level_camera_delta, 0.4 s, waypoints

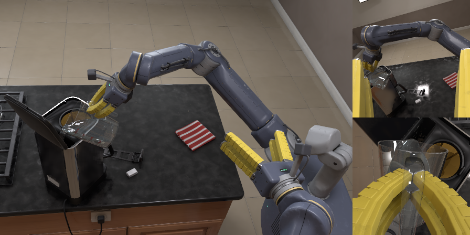R -159 869 848, -58 81 1, 2 0 100, 0. L 254 634 578, -31 7 95, 94 18 30, 110. Camera 2285, 9 71 70, 99 -12 0

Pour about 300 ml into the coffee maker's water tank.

R498498500500500492500 L500500500500500500501
